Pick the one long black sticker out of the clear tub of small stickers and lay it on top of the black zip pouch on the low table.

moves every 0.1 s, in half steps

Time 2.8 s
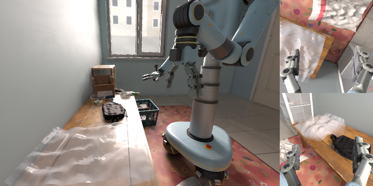C516 R521548516444520419417493555104e599475580 L534528354500600501546501411104e601497387

R500502500500500500460 L500502500
R494504501500502498460 L502502500500500502500
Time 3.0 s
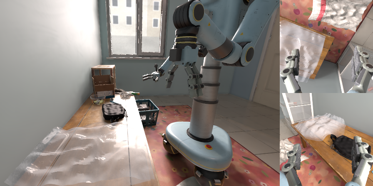C516 R521548516444520420417493556096e599475580 L534528354500600501546501411104e601497387

R482504501501504496460 L504502503497500504500
R461506501499508494460 L508502503497500508500
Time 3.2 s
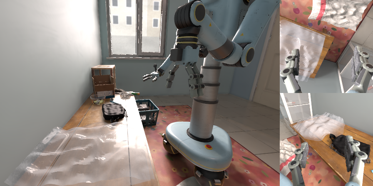C516 R519548516443521420418494557077e598475580 L535528354499600500546500411104e602498388

R441510501499514492460 L509502506494500513500
R420510504498520487470 L513502506491500517500
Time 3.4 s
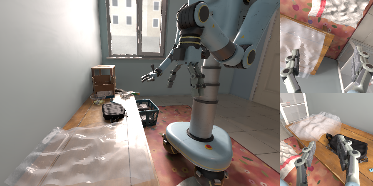C516 R510549516439523424422498562041e596477579 L536528355493600497546501411104e605500389

R403508507497526483500 L515502509491500517500
R395506509495528481500 L515502509493500517500
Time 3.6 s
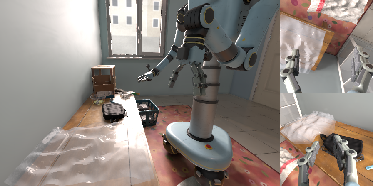C516 R499550517434526430428504569033e592480577 L538528356486599493546500411104e610502392

R392502511493530480500 L513502506493500517500
R392496513491532480500 L511502504494500513500
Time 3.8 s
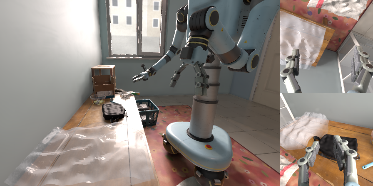C516 R488550518428529437437511577033e587482576 L539528356480598491546501411104e615504394

R394492515491534482500 L509502504494500509500
R399490516489534482500 L506502503
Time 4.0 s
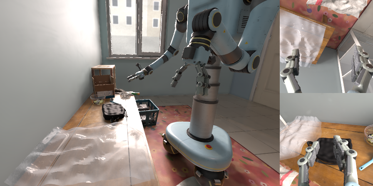C516 R476548520423532445448518583033e582484574 L540528357477597489546500411104e618505396

R405486517487532483500
R409482518487532483500
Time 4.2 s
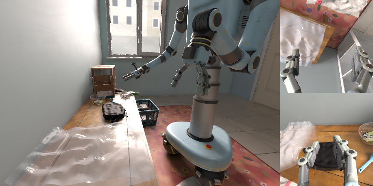C516 R466546522419535452459525588033e577485572 L540528357477597489546500411104e618505396

R411480518487534483500
R415478519486532485500
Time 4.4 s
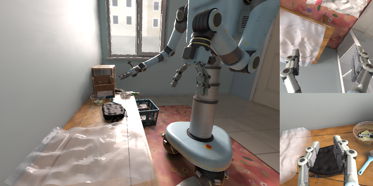C516 R457544524416537460472532590033e572486571 L540528357477597489546500411104e618505396

R419478520484532487500
R423474520482532487500
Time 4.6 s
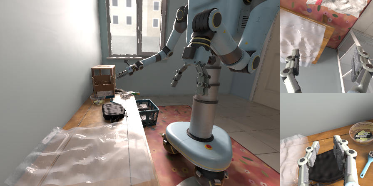C516 R449541526414539468484539591033e568487569 L540528357477597489546500411104e618505396

R427470519482532487500
R433468520482532489500
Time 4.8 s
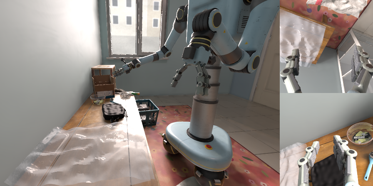C516 R441537528413542475497546589033e563487567 L540528357477597489546500411104e618505396

R437468521482532489500
R443466520480532488500
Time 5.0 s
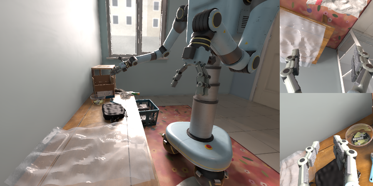C516 R435534530412544482509552585033e558487565 L540528357477597489546500411104e618505396

R448464519479530490500
R452464520479530490500
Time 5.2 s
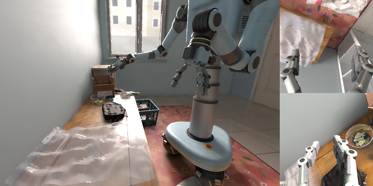C516 R429530532412546489521558579033e554486563 L540528357477597489546500411104e618505396

R456462520479530490500
R460460519479530490500
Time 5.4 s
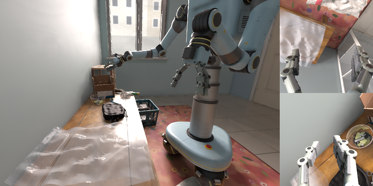C516 R424525534413549495532563571033e550485561 L540528357477597489546500411104e618505396

R464460518479530490500
R468460517477530492500
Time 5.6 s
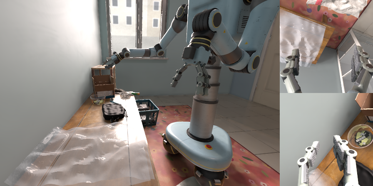C516 R420521536415552501542567561033e546484560 L540528357477597489546500411104e618505396

R470458517477528492500
R473458515479528492500
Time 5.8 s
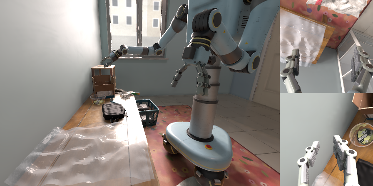C516 R417516538417555505550570550033e542483559 L540528357477597489546500411104e618505396

R477458514479528492500
R481458515477530492500
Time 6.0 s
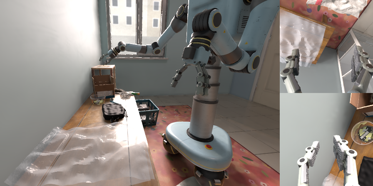C516 R415511539419559509557572538033e538481557 L540528357477597489546500411104e618505396

R483456515477530492500
R488456512477528492500
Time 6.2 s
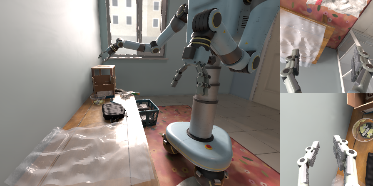C516 R413506541423562513563573525033e534479556 L540528357477597489546500411104e618505396

R490454510477528492500
R492454511477528492500
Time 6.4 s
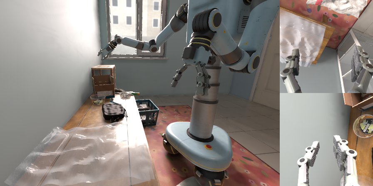C516 R412501542426566515567573512033e531477554 L540528357477597489546500411104e618505396

R494456509477528492500
R499460508479526494500
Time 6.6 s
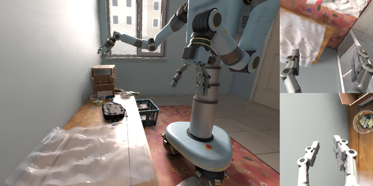C516 R411497543429569516570572501033e527474553 L540528357477597489546500411104e618505396

R501464506483522495500
R501472504487516496500
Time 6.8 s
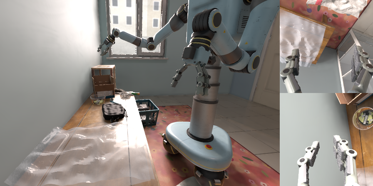C516 R411492544433572518571569488033e525472552 L540528357477597489546500411104e618505396

R502482502491510496500
R502492502
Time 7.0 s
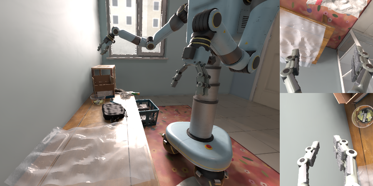C516 R412490544434573517571568484033e524471552 L540528357477597489546500411104e618505396

hold
R500500500
hold
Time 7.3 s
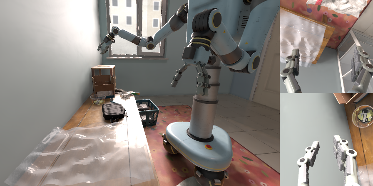C516 R412490544434573518571568484033e524471552 L540528357477597489546500411104e618505396

hold
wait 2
R502504500 L500504500
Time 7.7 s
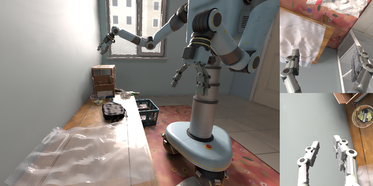C516 R412490544434573518571568484033e524471552 L540528357477597489546500411104e618505396

hold
R500502500
L502502500
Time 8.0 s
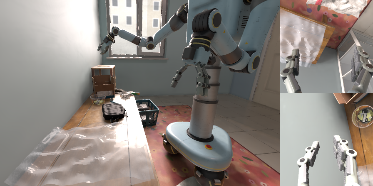C516 R412490544434573518571568484033e524471552 L540528357477597489546500411104e618505396

hold
hold
R502506500 L500508500
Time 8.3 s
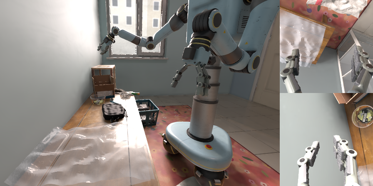C516 R412490544434573518571568484033e524471552 L540528357477597489546500411104e618505396

R502514500e498510500 L500514500e500512498
R500522500e498520502 L502522500e498522498
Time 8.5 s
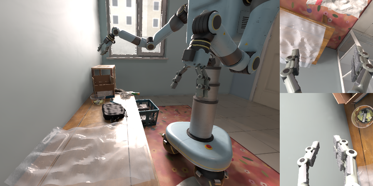C516 R412493544434573518572568484033e524472552 L540530357477597489546500411104e618506396

R500528500e496526501 L502528500e498530498
R500532500e497530504 L500534500e498534498
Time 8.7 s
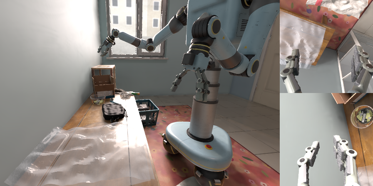C516 R412496544434573518571568484033e524475552 L540534357477597489546500411104e618509396

R500542500e497536504 L500540500e498540498
R500550500e497540504 L500548500e498542498
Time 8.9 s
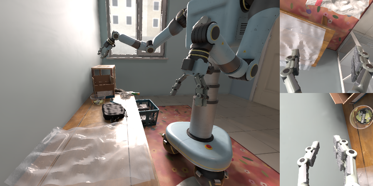C516 R412501544434573518571568484033e524479553 L540538357477597489546500411104e618514396

R500554500e499542504 L500554500e500544500
R502550500500502500500e497542504 L502550500e500544500
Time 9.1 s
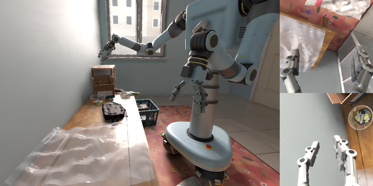C516 R412506544434573518572568484033e524484553 L540544357478597489546500411104e619519396

R502546500e497540506 L502546500e498544498
R500542500500500500500e497538508 L500542500e496542497
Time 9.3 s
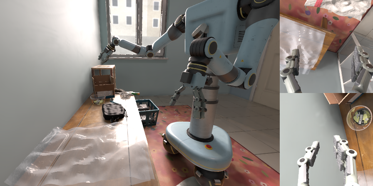C516 R412510544434573518571568484033e523489554 L540548357478597489546500411104e619523396

R500542500e497536508 L500542500e496542497
R500542500e497536508 L500542500e496542497
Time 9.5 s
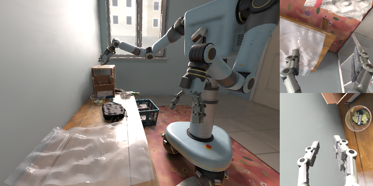C516 R412516544434573518572568484033e523493554 L540554357478597489546500411104e619528396

R502544500e497538508 L500544500e496542497
R502542500e497536508 L500542500e496542497
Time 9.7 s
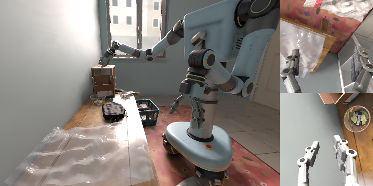C516 R412520544435573518572568484033e523497555 L540558357478597489546500411104e619533396

R500544500e497536508 L502544502500500498500e496542497
R500542500e497536508 L502544502e496542497
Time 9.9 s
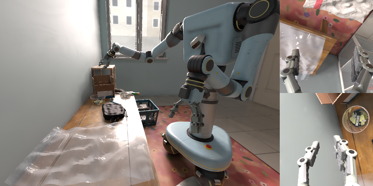C516 R412525544435573518572568484033e523501556 L540563357478597489546500411104e618538396

R500540500e496534509 L500542500e496542497
R502540500e496534509 L500540500e498542498
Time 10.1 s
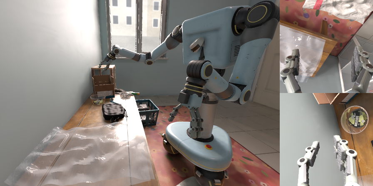C516 R412529544434573518572568484033e523505557 L540567357478597489546500411104e618542396

R502544500500500498500e497534508 L500544500e500542498
R500540500e496532509 L500540500e498542498
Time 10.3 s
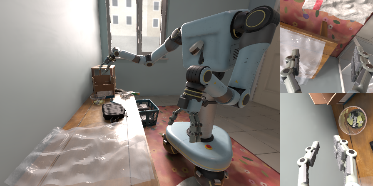C516 R412534544435574518572567484033e523509558 L540572357478597489546500411104e618547396

R500542500e496532509 L500542500e498542498
R500544500e498532512 L502542500e498542498
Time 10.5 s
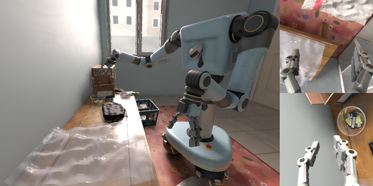C516 R412539544435574518572567484033e522513559 L540576357478597489546500411104e618552396

R500542500e498532512 L500542500e498544498
R500538500e497530514 L500540500e497544495
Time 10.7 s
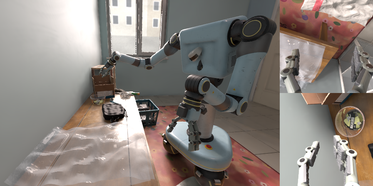C516 R412542544435574518572567484033e522517560 L540580357478597489546500411104e618556396

R500542500e497530514 L500542500e498544498
R500542500e497530514 L500542500e498544498
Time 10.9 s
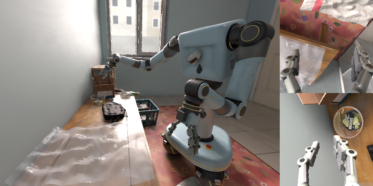C516 R412547544435574518572567484033e522520561 L540585357478597489546500411104e618561396

R500544500e497528514 L502544500e498544498
R500544500e497528514 L502544500e498544498
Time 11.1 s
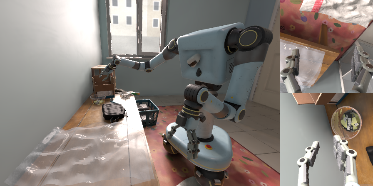C516 R412552544435574518572567484033e521524562 L541590357478597489546500411104e618566396

R500544500e497526514 L500544500e498544498
R502542500e497524514 L500544500e496544497
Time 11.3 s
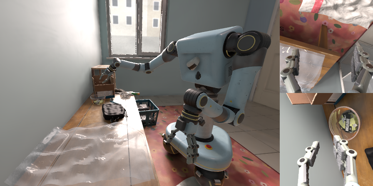C516 R412557544435574518572567484033e521527564 L541594357478597489546500411104e617571396

R502540500e497522516 L500542500e496544497
R500542500e497522516 L500542502e496544497
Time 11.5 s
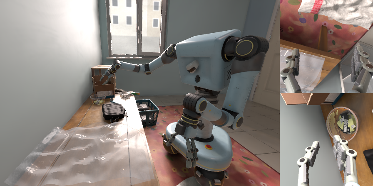C516 R412560544435574519572567484033e521530565 L541598357478597489546500411104e617576396

R500544500e497520516 L500544502e498544498
R500544500e497518516 L500544500e498544498
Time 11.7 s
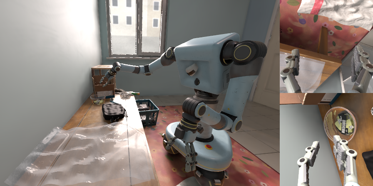C516 R412565544435574518572567484033e520533567 L541602357478597489546500411104e617581396

R500542500e497514516 L500542500e499544496
R500542498e495510517 L500542500e498544498
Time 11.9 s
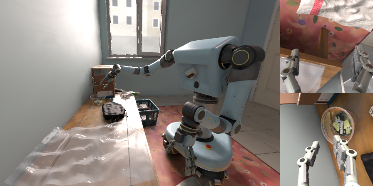C516 R412570544435574518572568484033e520535568 L541608357478597489546500411104e617586396

R500540500e495504517 L498542500e496544497
R500536500e494496519 L498538500500502502500e497544495
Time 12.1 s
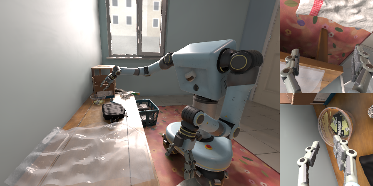C516 R412573544435574518572568484033e519536570 L540611357478597489546500411104e617591396

R500530500500500502500e492482521 L500530500e493544495
R500524500e493480517 L500524500e492534497
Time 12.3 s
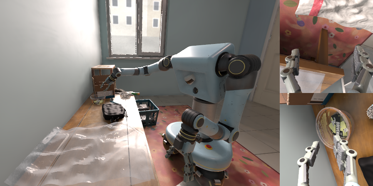C516 R412577544434573519571568484033e519535572 L540615357478597489545501411104e616595395

R500514498e494482509 L498516500e494520497
R500506500e499490506 L498508498
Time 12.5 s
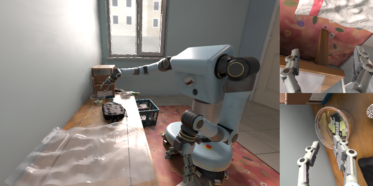C516 R412578544434573518571568484033e518533573 L540616357477597489545501411104e616598395

Re500494500
hold
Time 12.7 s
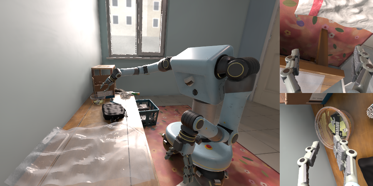C516 R412578544434573518571568484033e518532574 L540616356477597489545501411104e615598395

hold
R502506500499500496500
R502508500498500491500
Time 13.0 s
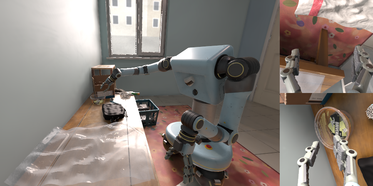C516 R412578544435574518572567483033e518533573 L540616356477597489545501411104e616598395

R504510501495500485500
R506516501494500479500
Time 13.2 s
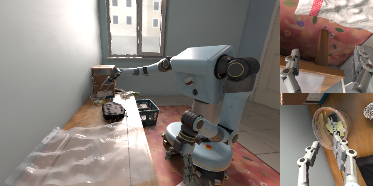C516 R412579544438576517574565483033e517536572 L540616357477597489545501411104e616598395

R508520501493500472500
R510522500492500468500
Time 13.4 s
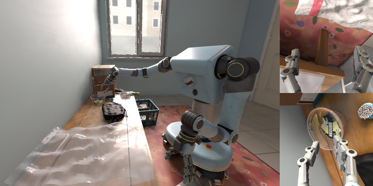C516 R413580544445582515580557481033e515541569 L540616357477597489545501411104e616598395

R510522500490500466500
R510524500490500464500
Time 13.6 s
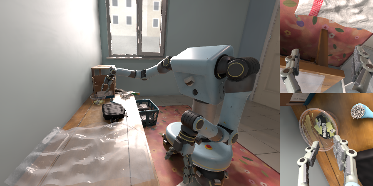C516 R414583544459591511588542479033e511546564 L540616357477597489545501411104e616598395

R510524500490500464500
R511520498492500466500
